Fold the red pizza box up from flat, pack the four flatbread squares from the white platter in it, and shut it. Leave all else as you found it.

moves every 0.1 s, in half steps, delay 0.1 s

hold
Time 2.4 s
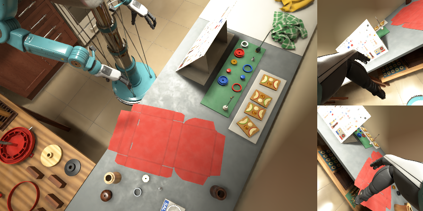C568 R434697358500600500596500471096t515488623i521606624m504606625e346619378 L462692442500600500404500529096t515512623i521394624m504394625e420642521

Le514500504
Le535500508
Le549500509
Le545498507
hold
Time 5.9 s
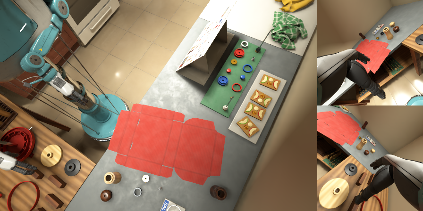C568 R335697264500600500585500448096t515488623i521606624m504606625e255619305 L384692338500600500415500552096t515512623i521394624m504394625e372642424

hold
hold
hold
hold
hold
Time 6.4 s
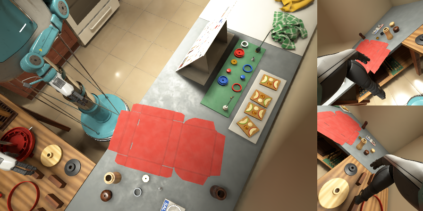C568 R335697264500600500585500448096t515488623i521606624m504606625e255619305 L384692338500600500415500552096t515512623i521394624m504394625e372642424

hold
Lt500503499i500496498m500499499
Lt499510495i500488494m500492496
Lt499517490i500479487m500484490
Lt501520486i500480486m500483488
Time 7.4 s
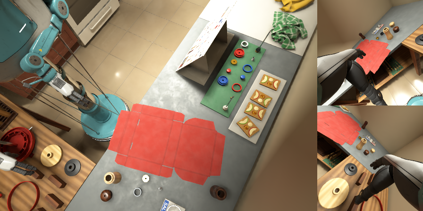C568 R335697264500600500585500448096t515488623i521606624m504606625e255619305 L384692338500600500415500552096t514536606i521371607m504370608e372642424

Rt500497499i500504498m500501499
Rt499490495i500512494m500508496
Rt499483490i500518489m500513492
Rt503480487i500522484m500519487
Rt500485488m500513489
Rt502491492i500509490m500512490
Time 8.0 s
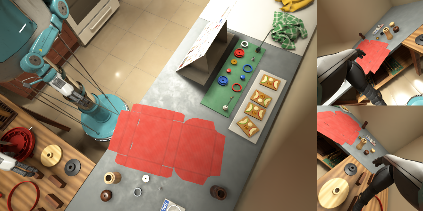C568 R335697264500600500585500448096t516467611i521626612m504624613e255619305 L384692338500600500415500552096t516536606i521370607m504370608e372642424

Rt499496496
Rt498499498m500504497
R504498500t499500499 L503498499
R529480502499496497500 L520482498498498499500
R560458502499492497500 L543460499499498497500
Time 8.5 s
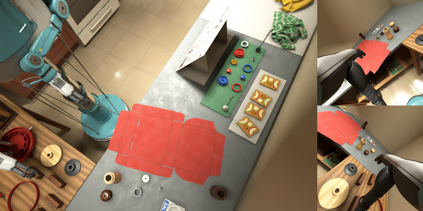C568 R337696264501600500586499449096t515464606i521630607m504630608e256620305 L385690338500600499414501552096t516536606i521370607m504370608e373642424

R581442503498492496500 L557448500498498496500
R587438505498490496500 L562444499498496496500
R588438506499490494500 L562444499498496496500
R588436503499490494500 L560442498499496494500
R587438505499490494500 L561442496499496494500e538490488
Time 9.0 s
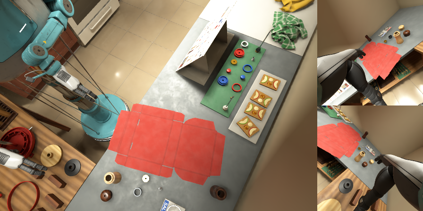C568 R360680265505600498590495456096t515464606i521630607m504630608e267624297 L401676338504600498413505549096t516536606i521370607m504370608e380641424

R588438506499490494500 L563442497499496494500e541490488
R588438506500490496500 L565442498498496496500e539488487
R588438506500490496500 L564442500498496496500
R587438505499490494500 L562442499498496496500
R588438503499490494500 L562442499499496494500
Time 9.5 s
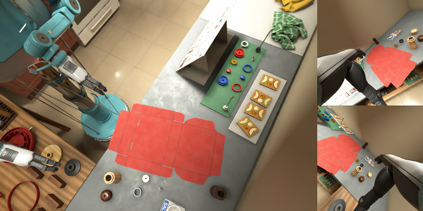C568 R383663267509600498593491465096t515464606i521630607m504630608e286627289 L418660337508600496412509546096t516536606i521370607m504370608e390638420

R588438503499490494500 L563440497499496494500
R588438506499490494500 L563442497498496496500
R588438506499490494500 L563442497498496496500
R587436505497490493500 L562442499499496494500
R587436505497490493500 L562442499497496493500
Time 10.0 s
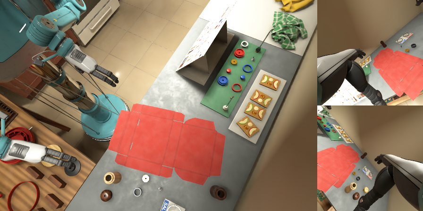C568 R407647268513599497596486474096t515464606i521630607m504630608e309626283 L435645336512599495410513542096t516536606i521370607m504370608e400632415

R587438505499490494500 L562442499e543472484
R588438503499490494500 L562442499498496496500e551466487
R589438504498490496500 L563442497498496496500e561456493
R589438504499490494500 L563442497498496496500e568446500
R587438505499490494500 L562444499499496494500e570440506
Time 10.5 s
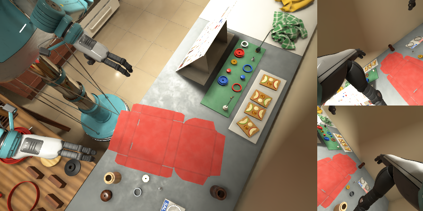C568 R430630269517598498597482483096t515464606i521630607m504630608e333616282 L452629336516598493410517539096t516536606i521370607m504370608e414622412

R582440504499490494500 L558446498498496496500e558444506
R575446505499492494500 L550450499498498496500e540456499
R547466504 L532468499e520476498
R516486501499498497500
L500498500498500499500
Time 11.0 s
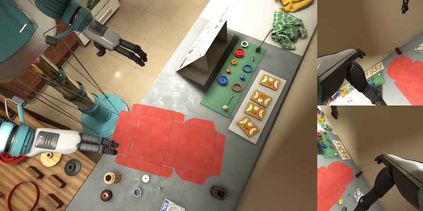C568 R446619270520598498597480489096t515464606i521630607m504630608e347606283 L462619336519598493410520538096t516536606i521370607m504370608e423612412

hold
hold
R502504501
R502508501e501508503 L500508500e496510495
R500514500e503516502 L500516500e493522493
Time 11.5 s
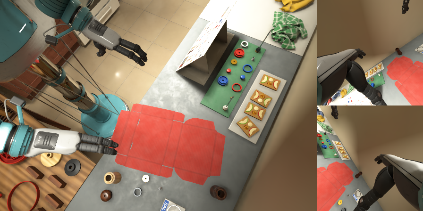C568 R446620270521598498597479489096t515464606i521630607m504630608e347607283 L462620336519598492410521537096t516536606i521370607m504370608e423613412

R498522499e502524501 L498524499e491532492
R500530500e500530500 L500530500e491538492
R500538500e500538500 L500536500e491544492
R500544500e500544500 L500544500e492548495
R500550500e499546502 L500550500e490552496
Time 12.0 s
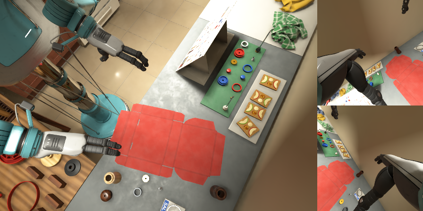C568 R445629270521598498597479489096t515464606i521630607m504630608e347616284 L462629336519598492410521537096t516536606i521370607m504370608e420624411

R500550500e499546502 L500550500e490552496
R500548500e500544500 L500548500e492550495
R500544500e500542500 L500544500e494548494
R500542500e502542501 L500542500e496546495
R500542500e502542501 L500542500e496544495
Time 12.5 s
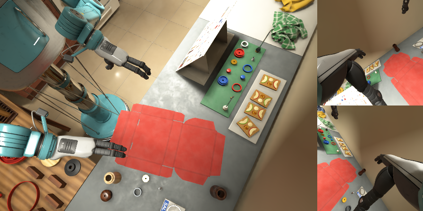C568 R445641270521598498597479489096t515464606i521630607m504630608e347628284 L462641336519598492410521537096t516536606i521370607m504370608e418637410

R500540500e501540498 L500540500e496544495
R500538500e501540498 L500538500e499542494
R500540500e503542499 L500542500e498544496
R500540500e503542499 L500542500e496544495
R500540500e501542498 L500540500e496544495
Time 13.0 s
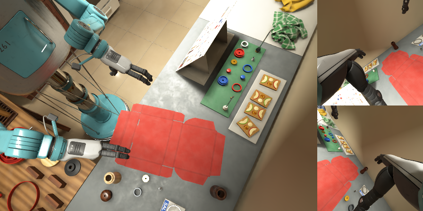C568 R445652270521598498597479489096t515464606i521630607m504630608e347639284 L462652336519598492410521537096t516536606i521370607m504370608e417649409

R500540500e501540498 L500538500e499544494
R500544500e501544498 L500544500e498546496
R500544500e503544499 L500544500e498546496
R500542500e503542499 L500542500e497544493
R500540500e503540499 L500540500e497544493
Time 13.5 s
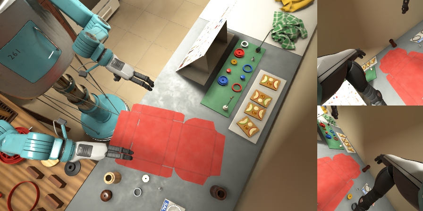C568 R445663270521598498597479489096t515464606i521630607m504630608e347651283 L462663336519598492410521537096t516536606i521370607m504370608e416661408

R500540500e502540497 L500540500e499544494
R500542500e502544497 L500542500e499546494
R500542500e504544498 L500542500e499546494
R500544500e503544499 L500544500e499546494
R500540500e504542498 L500540500e499544494
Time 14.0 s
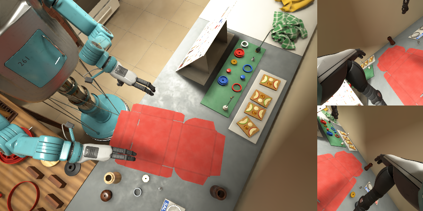C568 R446674270521598498597479489096t515464606i521630607m504630608e347662283 L462674335519598492410521537096t516536606i521370607m504370608e416673407

R500540500e502542497 L500542500e499546494
R500540500e502544497 L500542500e499546494
R500542500e502544497 L500542500e499546494
R500544500e502544497 L500542500e497546493
R500540500e502544497 L500540500e498546492
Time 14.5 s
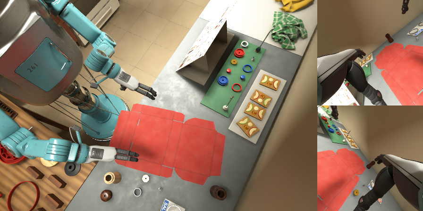C568 R446685270521598498597479489096t515464606i521630607m504630608e348674282 L462685335519598492410521537096t516536606i521370607m504370608e415686406

R500542500e502544497 L500542500e498546492
R501540498e502544497 L500540500e498546492
R500540500e502544497 L500540500e498546492
R498538499e503544495 L500538500e496546491
R498536499e503542495 L500536500e497544489
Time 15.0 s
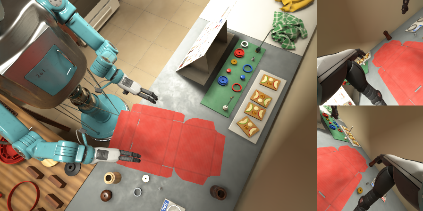C568 R446696270521598498597479489096t515464606i521630607m504630608e348686281 L462696335519598492410521537096t516536606i521370607m504370608e414698404

R500528500e507538493 L500528500e501542487
R500518500e506528494 L500520500e499532487
R500512500e504516498 L500510500e495518490
Le494506494
R499502502
